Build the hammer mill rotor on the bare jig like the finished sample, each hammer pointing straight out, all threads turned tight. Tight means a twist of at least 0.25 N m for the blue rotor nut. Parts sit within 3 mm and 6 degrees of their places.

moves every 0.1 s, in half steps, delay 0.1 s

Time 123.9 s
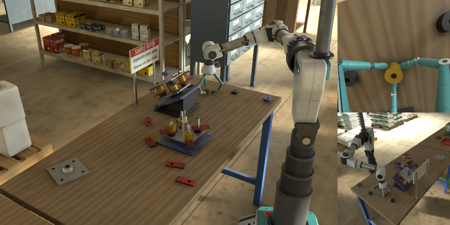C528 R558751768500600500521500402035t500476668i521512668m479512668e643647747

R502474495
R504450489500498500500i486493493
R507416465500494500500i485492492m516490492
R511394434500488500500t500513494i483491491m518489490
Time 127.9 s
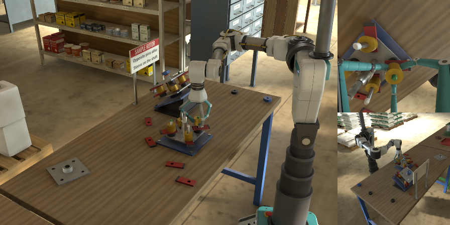C528 R535733641504600498595496469032t500479666i520512666m480512667e579650720

hold
hold
hold
Rt500509496i485492491m517492491
Rt500503499i494497498m506497498
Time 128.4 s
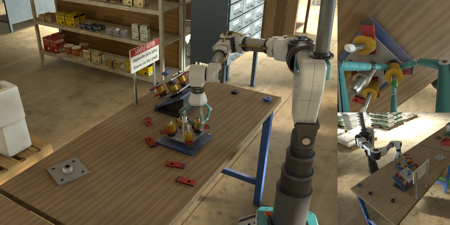C528 R535736641503600498595496469032t500479666i520512666m480512667e579653720

Rt500499500i500500501m500500501
R503492496t500499500i501501500m499500500
R501472497t500498500i502501500m499501500
R501444497t500498500i502501500m498501500
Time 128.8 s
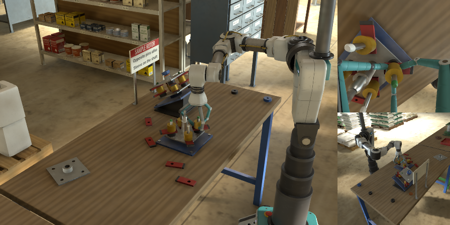C528 R535736641503600498595496469036t500477666i521513667m479513668e579653720

R501402497t500494500i505503501m495502500e502448508
R496372497500498500500t500493505i506503505m495503504e497430504
R479366495500492500500i504502504e490426494
R457378490500482500500
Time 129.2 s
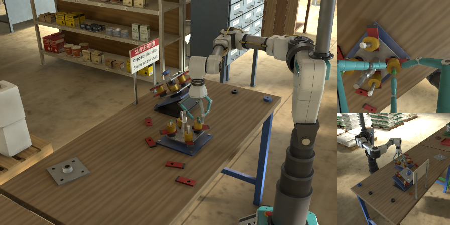C528 R534724641503600498595497469047t500471668i526515669m474515669e579646721

R419420483501468502500
R386466475501456502500
R365514472503448501500
R355546470502442504500e432526415
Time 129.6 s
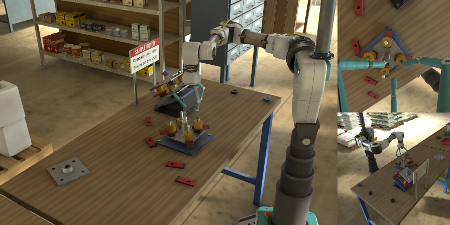C528 R524709639503600499599497483051t500469671i527516671m473516672e574639715

R355568470502440504500e436534409
R356576472501440506500e441538406
R361580474501446506500e446542402
R371580476501456506500e451542399
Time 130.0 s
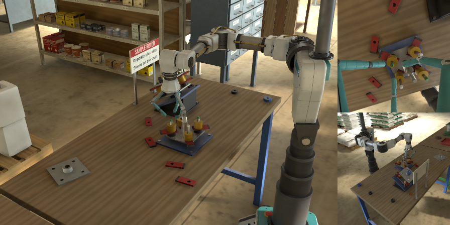C528 R501717634503600500599497515051t500469671i527516671m473516672e563643700

R402572483500468504500
R433558487
R465544493500490504500
R485530497
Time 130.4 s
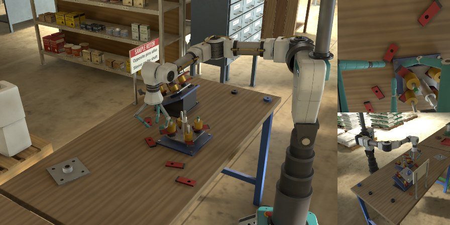C528 R483729631502600500594498534051t500469671i527516671m473516672e556649686

hold
hold
hold
hold
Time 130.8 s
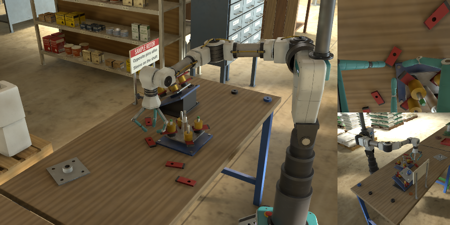C528 R481733631500600500593500536051t500469671i527516671m473516672e556651684

R501520497
R501540497
R502564495
R502576495
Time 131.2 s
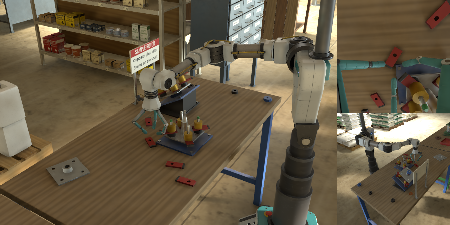C528 R481737631500600500593500536051t500469671i527516671m473516672e556652684

R502578495
R501574497
R501558497
R502542499e498520487
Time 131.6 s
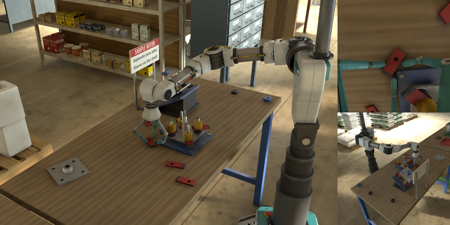C528 R481749630500600500593500536051t500469671i527516671m473516672e556659681

R501522497
R504516498t500498501i501500500
Ri501500501
Rm499499501
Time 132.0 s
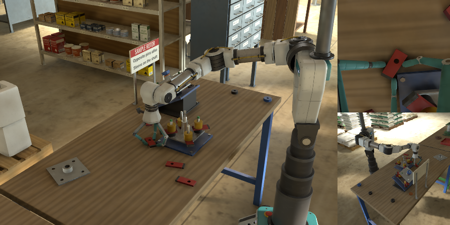C528 R480752630499600499593501536050t500470670i527516670m473517670e556661680

Rt500497502
Rm499499502
Rt500501498i498498498m502497498
Rt500504498i496497498m504497498
Rt500504498i496497498m504497498
Rt500505500i497498500m503498500
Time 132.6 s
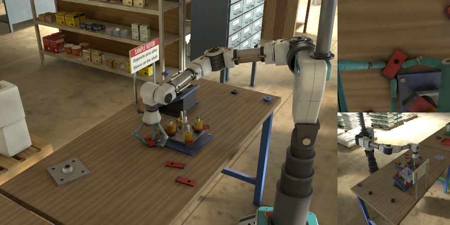C528 R480752630499600499593501536046t500471668i525515668m475515668e556661680

Rt500499500i496497500m500499500
Rt500499500i496497500
Ri496497500
Ri500499500m501500500
Rt500506498i495496497m507497497
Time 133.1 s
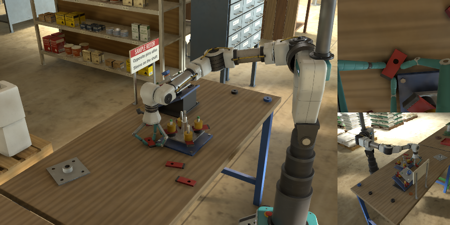C528 R480752630499600500593501536042t500471667i521513667m476513667e556661680

Rt500511495i489493494m512493494
Rt500514494i485491493m514491493
Ri488491494m509491495
Ri490489494m506491497
